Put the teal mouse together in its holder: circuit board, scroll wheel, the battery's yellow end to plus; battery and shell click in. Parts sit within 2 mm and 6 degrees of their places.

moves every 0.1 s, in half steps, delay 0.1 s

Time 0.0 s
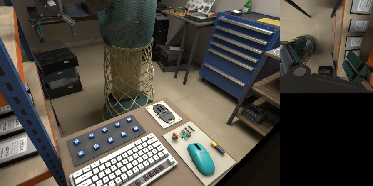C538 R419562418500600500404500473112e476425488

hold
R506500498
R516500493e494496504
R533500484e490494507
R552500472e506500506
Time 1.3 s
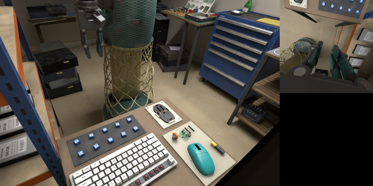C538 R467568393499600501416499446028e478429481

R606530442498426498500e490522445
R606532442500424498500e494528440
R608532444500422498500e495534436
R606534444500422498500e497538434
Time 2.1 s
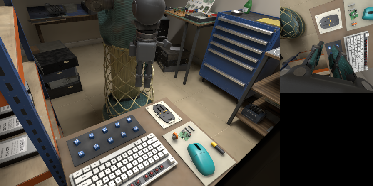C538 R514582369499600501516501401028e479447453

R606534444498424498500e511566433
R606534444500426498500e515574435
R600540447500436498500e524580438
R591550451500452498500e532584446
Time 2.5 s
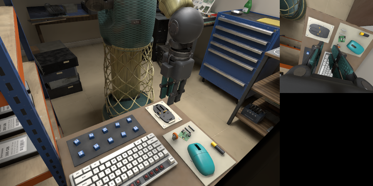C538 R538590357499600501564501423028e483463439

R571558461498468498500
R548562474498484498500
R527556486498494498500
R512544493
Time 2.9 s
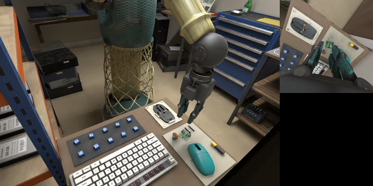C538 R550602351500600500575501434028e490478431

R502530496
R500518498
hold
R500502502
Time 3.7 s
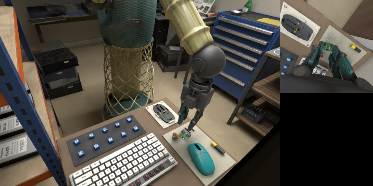C538 R550607350500600500575500434028e491481430

R510516503
R514530503500498500500
R516540503
R510538503500498500500
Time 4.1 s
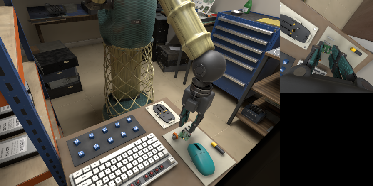C538 R553613351500600500576500435028e493486428

R502530502
R498518500
R500512500
hold
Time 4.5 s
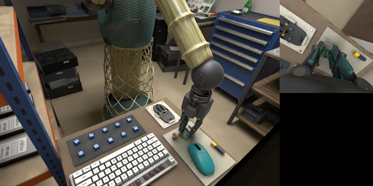C538 R553618351500600500576500435028e494489427

hold
R500498500500500500483
hold
hold
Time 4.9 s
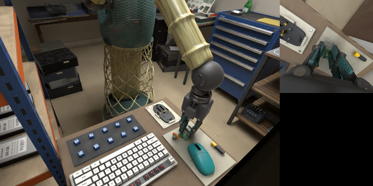C538 R553618351500600500576500435016e494489427

hold
hold
R500500502500500500494
hold
R500500500
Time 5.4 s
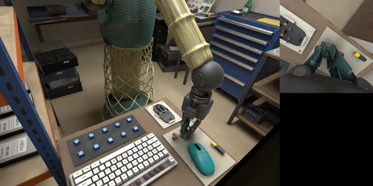C538 R553618351500600500576500435016e494489427

hold
R500498500
R500488500
R500476500
R498456502500508500500
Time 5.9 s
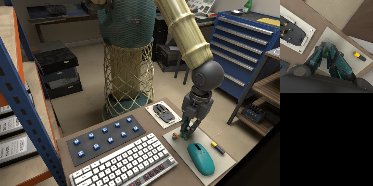C538 R553616351500600500576500435016e493487428

R496444506500520500500
R491448511500548500500
R485464517500576502500e529462542
R482478521500588502500e537468545
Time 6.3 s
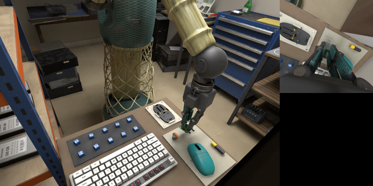C538 R551606353500600500548500412016e496478434

R480488526500592500500e537472545
R478494526500590500500e531476540
R476496524500588500500e514480525
R476500524500588500500e499480514
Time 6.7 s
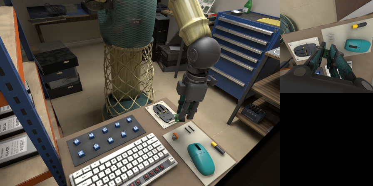C538 R547604358500600500489500401016e501473443

R476502526502588500500e486478507
R476506526502588500500e476480498
R476512526500586500500e467484490
R482522521500562500500e471492486
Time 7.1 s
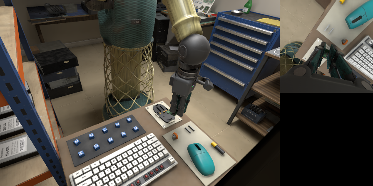C538 R541606364500600500424500435016e497468443

R487528515500530500500e485504487
R495524508500510500500
R498516504
R500506500
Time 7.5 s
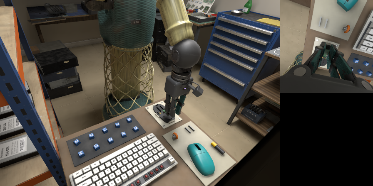C538 R539610366500600500415500447016e495469441

R500502500
hold
hold
R500508502
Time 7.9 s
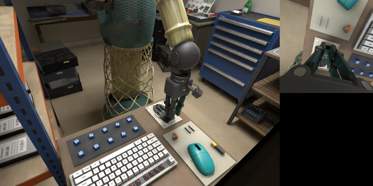C538 R539611366500600500416500446016e495469441

R498516502500502500500e493508486
R498520502e487510481
R498518500e489510485
R500514500e493510490
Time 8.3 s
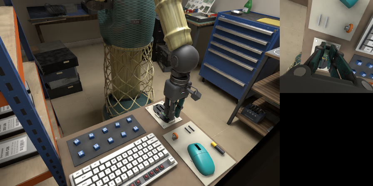C538 R539615366500600500415500447016e493471438

R502508500
R502504502
hold
hold
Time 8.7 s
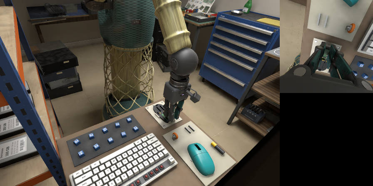C538 R539616367500600500415500447016e493472437

hold
R500500500500500500510
R500500500500500500508
hold
hold
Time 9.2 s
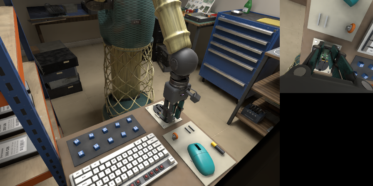C538 R539616367500600500415500447024e493472437

R500494500
R500484500
R500470494
R501458486
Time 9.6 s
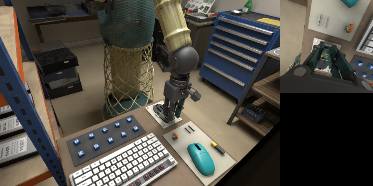C538 R539611365500600500415500447024e492470438

R502460466
R503476438
R503492426
R502502424
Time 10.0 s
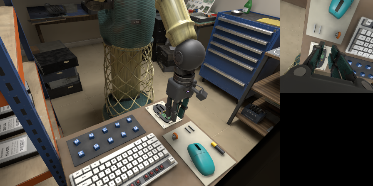C538 R540607352500600500415500447024e490474434

R503506438500498500500
R503510458
R502512476
R501512490
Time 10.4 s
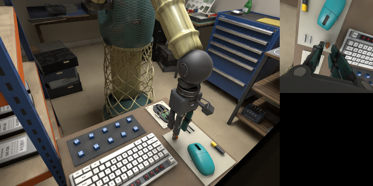C538 R540609343500600501416500446024e490483429

R500508498
hold
R500500502
hold
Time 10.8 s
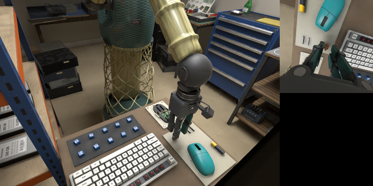C538 R540610343500600500416500446024e490483428

hold
R502508500
R502516500
R500522500
R500524502500502500500
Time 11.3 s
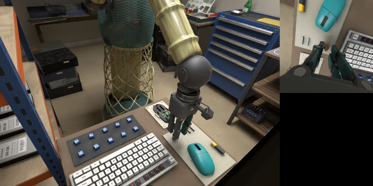C538 R540612343500600500416500446024e490485427

R500518502
R500510500
R500504500
hold
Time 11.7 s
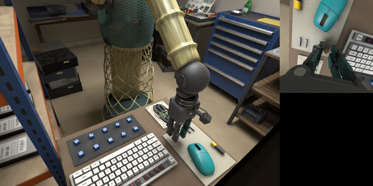C538 R540616343500600500415500447024e491487427

R500498500500500500476
hold
hold
hold
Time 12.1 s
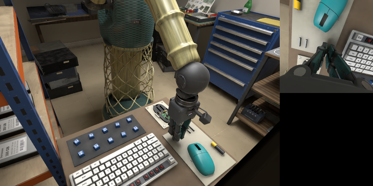C538 R540616343500600500415500447007e491487427

hold
hold
R502490502
R502478502
R500458504
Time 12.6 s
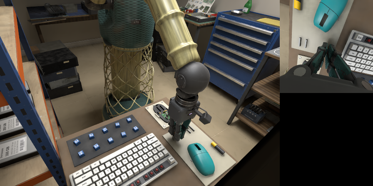C538 R540615343500600500415500447006e491485427

R499444508
R496450526
R495464546
R493480569
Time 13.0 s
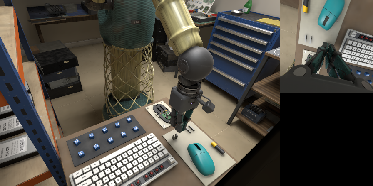C538 R540604348500600500415500447006e489475433

R490494585
R490504583
R493510569
R495518544
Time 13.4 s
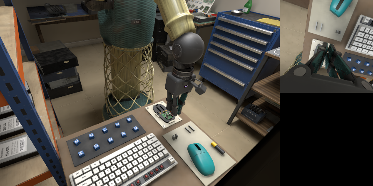C538 R538603365500600500415500447006e490465441

R498522522
R499520510
R500514504
hold
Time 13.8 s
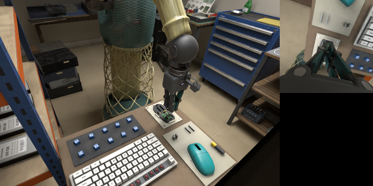C538 R537608370500600500415500447006e491466441

R500500500
hold
hold
R498510500
R498518500
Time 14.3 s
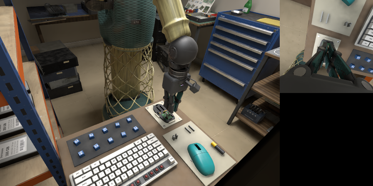C538 R537608370500600500415500447006e491466441

R498522500
R498520500
R500516502
R500510500
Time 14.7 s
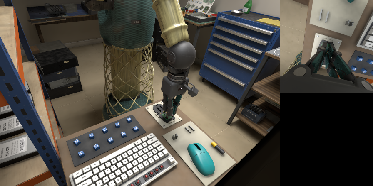C538 R537613370500600500415500447006e492469439

R500506500
hold
hold
hold
R500498500500500500518
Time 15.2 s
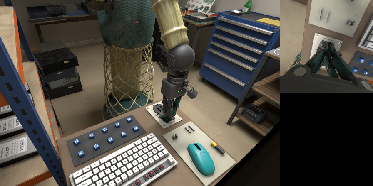C538 R537614370500600500415500447006e492469439

hold
hold
hold
hold
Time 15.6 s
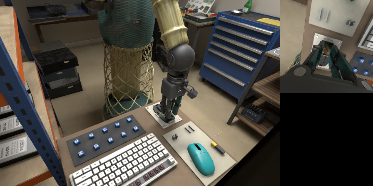C538 R537614370500600500415500447025e492469439

R502490500
R506476498
R517466487
R530464474
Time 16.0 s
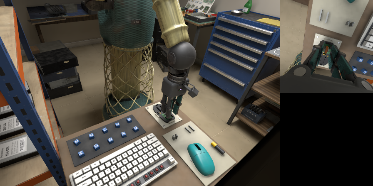C538 R538609368500600500415500447025e492468440

R551478456500498500500
R568494441
R575502432e517570461
R577502430e515578457
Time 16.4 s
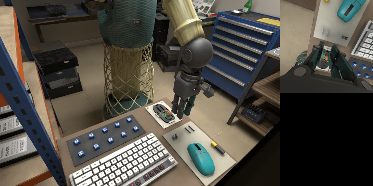C538 R550606358500600501416500446025e496478435

R577500428498498500500e527588464
R579500432e536596471
R576504438e536602475
R564506443e533602480
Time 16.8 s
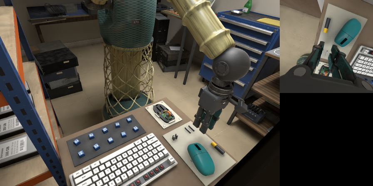C538 R567606343499600501416500446025e503499428

R545510459
R528514476
R515514487
R506510496
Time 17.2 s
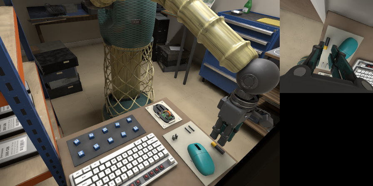C538 R576609335500600501416500446025e507515425

R502506498
hold
R500500502500498500500
hold
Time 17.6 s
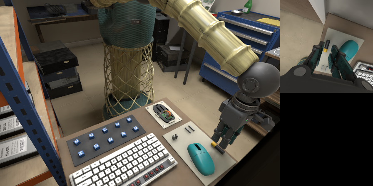C538 R577610334500600500416500446025e507515425

hold
R500508498
R500516498
R498530498500502500500
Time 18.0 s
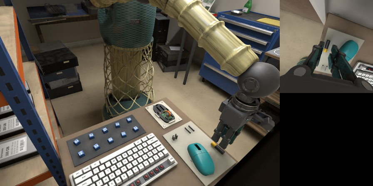C538 R576612334500600500416500445025e507517425

R500534498
R500532500
R500526500
R500516500
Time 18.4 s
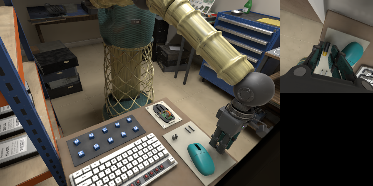C538 R576618334500600500416500446025e507522424

R500508502
R500504502
hold
R500500500500500500485
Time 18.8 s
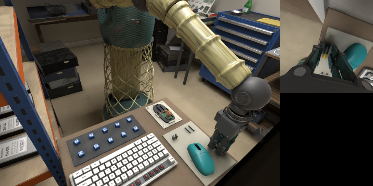C538 R576620334500600500416500446025e507522424

hold
hold
hold
hold
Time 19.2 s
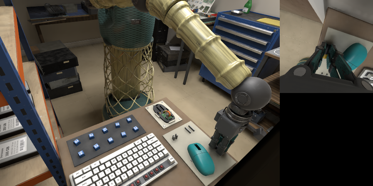C538 R576620334500600500416500446014e507522424

R500500500500500500494
hold
hold
R500488500
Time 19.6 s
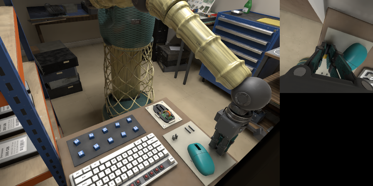C538 R576620334500600500416500446013e507522424

R500476500
R498454502500498500500
R496440506500494500500
R485442517500478500500
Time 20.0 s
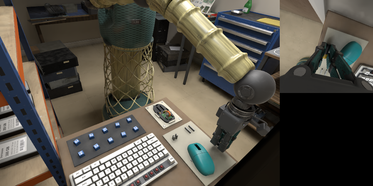C538 R576611335500600500417500444013e507515425

R470458528500460500500
R461476537502438500500
R457492543502420500500
R457498541502412502500
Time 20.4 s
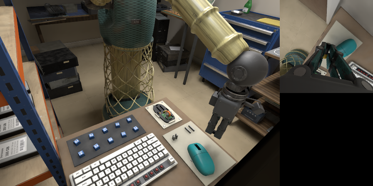C538 R567606344500600500458500409013e499496427

R461498541502410502500
R461500541502410500500
R459500541502412500500
R459498539502412500500
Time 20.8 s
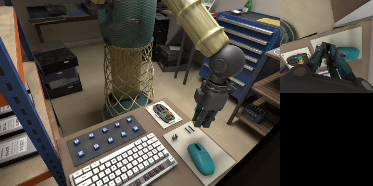C538 R559606351500600500517500401013e487486425

R461500541502410500500
R463500539500410500500
R461500541502412500500e431484483
R461500541502412502500e426490481
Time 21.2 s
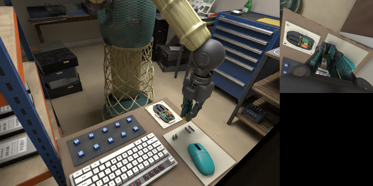C538 R550606360500600500576500435013e472480422

R459500539502412502500e429492483
R459500539502410500500
R461500541502410500500
R459500543502412500500
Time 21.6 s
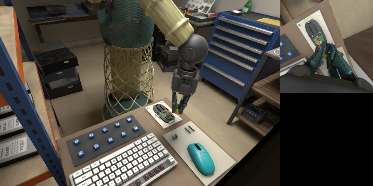C538 R541606369500600500600500499013e456478419

R457502545502416500500
R457510545502432500500
R459520541500452500500
R474526528500474500500
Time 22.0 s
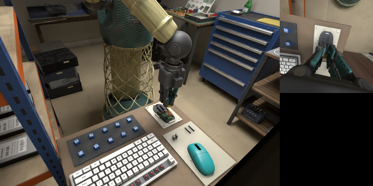C538 R532608379500600499587500549013e443478418

R487528513502490502500
R496522504
R500514502500500500500
R500506502
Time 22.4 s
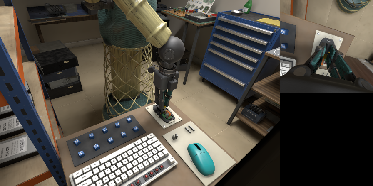C538 R530613380500600500585500553013e443480417

hold
hold
hold
R500504500
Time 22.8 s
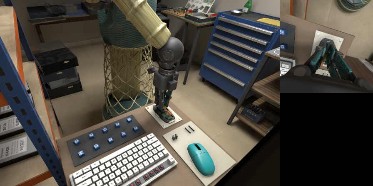C538 R530613380500600500585500553013e443480417

R500510500
R500514500
R500512500
R500508500
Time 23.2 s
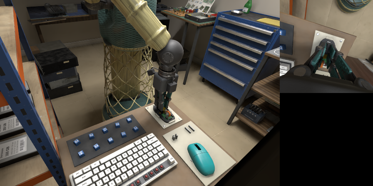C538 R530616380500600500585500553013e444481416

R500506500
hold
hold
hold
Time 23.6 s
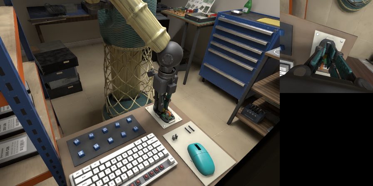C538 R530616380500600500585500553013e444482416

R500500502
hold
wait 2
R500500500500500500510
R500500500500500500507
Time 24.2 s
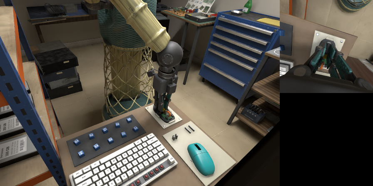C538 R530616380500600500585500553016e444482416

hold
hold
R500496500
R500492500
